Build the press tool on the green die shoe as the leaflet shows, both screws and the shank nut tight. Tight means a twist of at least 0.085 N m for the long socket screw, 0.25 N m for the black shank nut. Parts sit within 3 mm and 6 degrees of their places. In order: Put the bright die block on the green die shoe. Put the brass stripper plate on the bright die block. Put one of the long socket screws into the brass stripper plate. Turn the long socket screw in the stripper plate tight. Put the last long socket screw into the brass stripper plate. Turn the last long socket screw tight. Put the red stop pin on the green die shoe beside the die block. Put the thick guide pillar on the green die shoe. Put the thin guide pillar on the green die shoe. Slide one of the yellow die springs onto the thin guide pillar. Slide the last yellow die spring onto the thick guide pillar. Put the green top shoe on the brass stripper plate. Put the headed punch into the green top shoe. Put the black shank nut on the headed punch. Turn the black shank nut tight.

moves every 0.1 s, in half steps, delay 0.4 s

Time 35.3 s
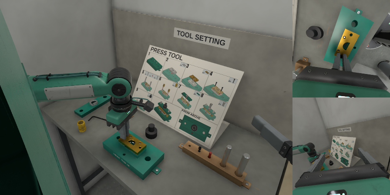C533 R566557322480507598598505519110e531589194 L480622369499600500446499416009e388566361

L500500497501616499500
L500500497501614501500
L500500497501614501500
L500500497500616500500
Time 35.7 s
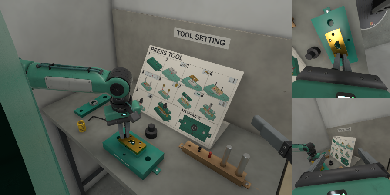C533 R566557322480507598598505519110e531589194 L480622369499600499403499477009e388555373

L500500497500616500500
L500500497501616499500
L500500497501614499500
L500500497500614500500
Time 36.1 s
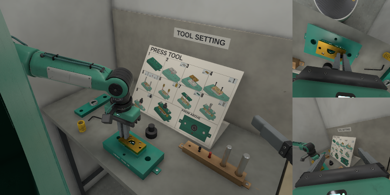C533 R566558322480507598598505519110e531589194 L479622369499600500419499559009e391546382

L500500497501616501500
L500500497503616500500
L500500497501616499500
L500500497500616500500
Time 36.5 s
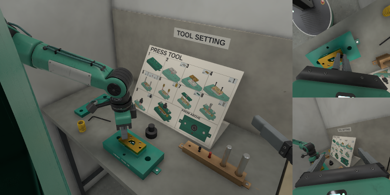C533 R566557322480507598598505519110e531589194 L479622370500600500481500598009e393540388

L500500497500616500500
L501500499500616500500
L503500497503616500500
L503500497501612499500
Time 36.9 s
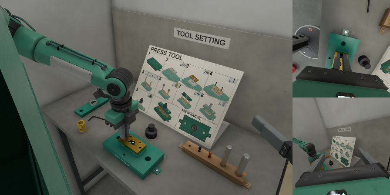C533 R566557322480507598598505519110e531589194 L479622370500600500570500571009e395536391

L501500496501600499500
L501500496500584500500
L501500496500548500500
L501500496500516500500
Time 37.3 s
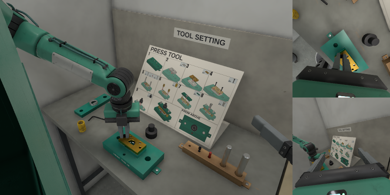C533 R566557322480507598598505519110e531589194 L479622370499600500600501492009e397532394

hold
hold
L500498497500500500500
hold
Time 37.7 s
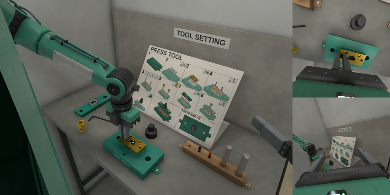C533 R566557322480507598598505519110e531589194 L479622370499600500580501440009e399531395

hold
hold
L500500497501478499510
L501500496501452499500
L500500497500424500500
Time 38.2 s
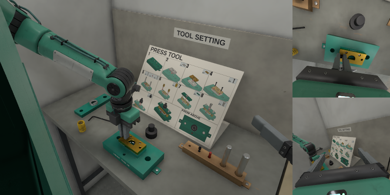C533 R566557322480507598598505519110e531589194 L479622370499600500578501437009e399531395

L500498500500402500500
L499496499500390500500
L500494497499388499500
L498496496499388499500
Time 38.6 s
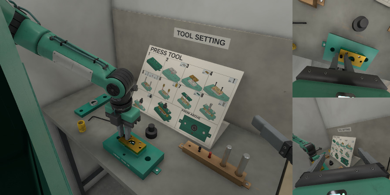C533 R566557322480507598598505519110e531589194 L480622370499600500584500446019e398531395

L497496497500388500500
L500496497500390500500
L500498497500390500500
L500498497499388501500
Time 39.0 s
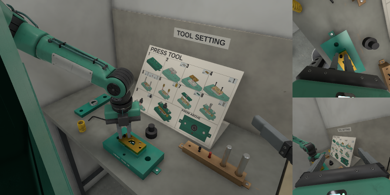C533 R566557322480507598598505519110e531589194 L480622370500600500597500526019e396534393

L500498497500388500500
L500498497500388500500
L497498497500388500500
L498498496500390500500
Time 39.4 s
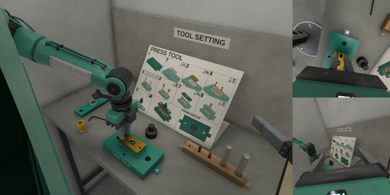C533 R566557322480507598598505519110e531589194 L479622370500600500546500589019e394537390

L498500496500390500500
L500498497500388500500
L500498497500386500500
L500498497500388500500
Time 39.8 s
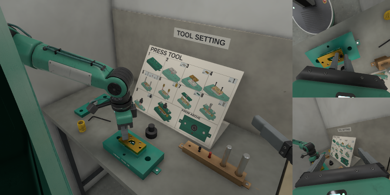C533 R566557322480507598598505519110e531589194 L479622370499600500465500594019e392542386

L500498497500390500481e492536465
L500498497500404500500
L500498497500426500500
L500498497501484499500
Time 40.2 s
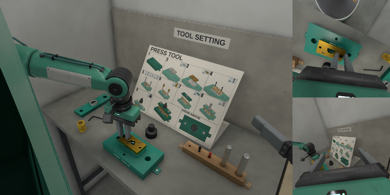C533 R566557322480507598598505519110e531589194 L480622369499600500407499538019e390549380

L500498497501546499500
L500498497500586500500
L500498497500602500500
L500498497500608500500
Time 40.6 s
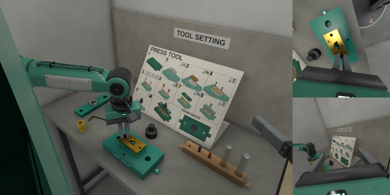C533 R566557322480507598598505519110e531589194 L480622369499600499405499468009e388556372

L500498497501610501500
L500498497501608499500
L500498497500608500500
L500498497500608500500
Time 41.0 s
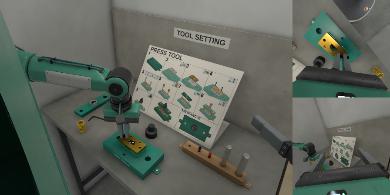C533 R565557322480507598598505519110e531589194 L479622369500600500402500520009e389550379

L500498497500610500500
L501498499501610499500
L501498499501608499500
L501498499501610499500
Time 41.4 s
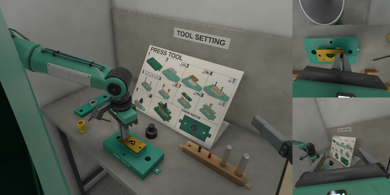C533 R566557322480507598598505519110e531589194 L479622369499600500447500585009e392543385

L503498497501610499500
L501498496503608500500
L501498496501610499500
L501498496500610500500
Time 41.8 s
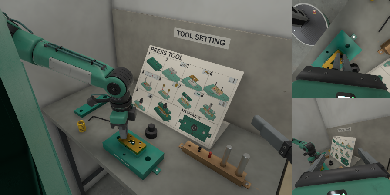C533 R566557322480507598598505519110e531589194 L479622370499600499525501597009e394538389

L501498496500610500500
L501498496500608500500
L501498496501608499500
L501498496501610499500
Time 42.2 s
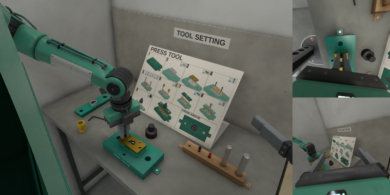C533 R566557322480507598598505519110e531589194 L479622370499600500583501556009e396534392

L501498496500608500500
L501498496500596500500
L501498496500578500500
L501498496500546500500
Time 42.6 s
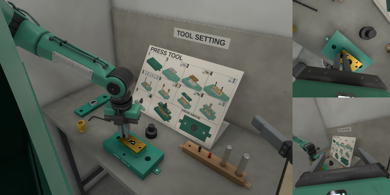C533 R566557322480507598598505519110e531589194 L479622370499600500595501469009e398531395

hold
hold
hold
L501498496500478500510
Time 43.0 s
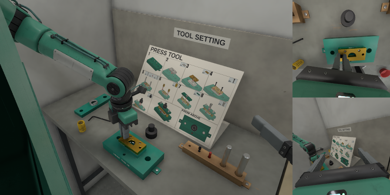C533 R566557322480507598598505519110e531589194 L480622370499600500552500415008e399529396

L501498496500454500500
L500498497500424500500
L499498499500400500500
L496500499500392500500
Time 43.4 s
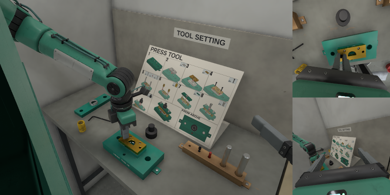C533 R566557322480507598598505519110e531589194 L480622370499600500545500411008e400529396

L497500500500388500500
L499498499500388500500
L500496497500388500500
L500498497500390500500
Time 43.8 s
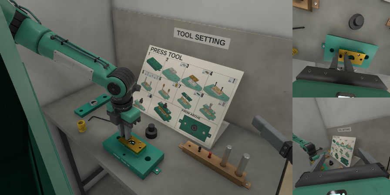C533 R566558322480507598598505519110e531589194 L480622370499600499584500445018e399531395

L500498497500390500500
L497498497500388500500
L497498497500388500500
L500498497500388500500
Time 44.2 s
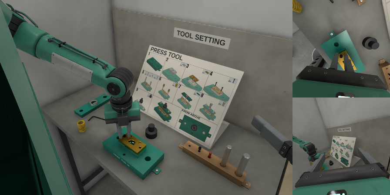C533 R566557322480507598598505519110e531589194 L480622370500600499597501525018e396534393

L500498497500390500500
L500498497500390500500
L500498497500390500500
L498498496500388500500e494522483
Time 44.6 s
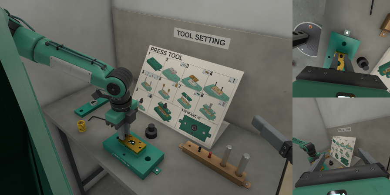C533 R566557322480507598598505519110e531589194 L479622370500600500547501588018e394537390

L498498496500388500500
L500498497500390500500
L500498497499390499500
L500498497499388499500
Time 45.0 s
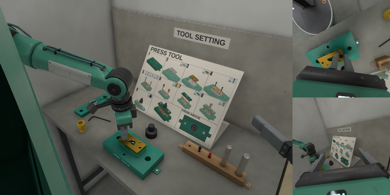C533 R566557322480507598598505519110e531589194 L480622370500600500467500594018e392542386

L500500497500390500481
L500500497500402500500
L500498497500426500500
L500498497500486500500
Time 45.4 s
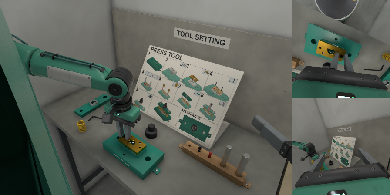C533 R566557322480507598598505519110e531589194 L480622369500600500408500539018e390547381

L500498497500546500500
L500498497500586500500
L500498497500602500500
L500498497503608500500
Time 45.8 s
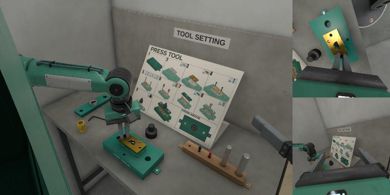C533 R566557322480507598598505519110e531590194 L480622369500600499403499475009e388555373

L500498497501608499500
L500498497500610500500
L500498497500610500500
L500498497500610500500
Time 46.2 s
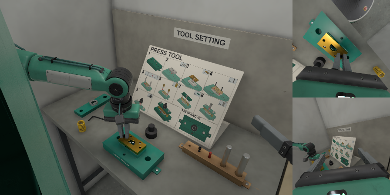C533 R566557322480507598598505519110e531589194 L480622369499600499402499522009e389550379

L500498497501610499500
L500498497501608499500
L500498497503608500500
L500498497501608501500
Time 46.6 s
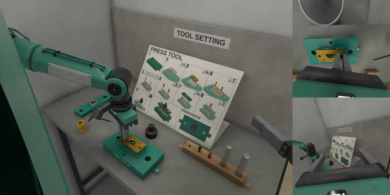C533 R566557322480507598598505519110e531590194 L479622370499600499449500586009e392543385

L500498497500608500500
L500498497500610500500
L501498496501610499500
L501498496501610499500
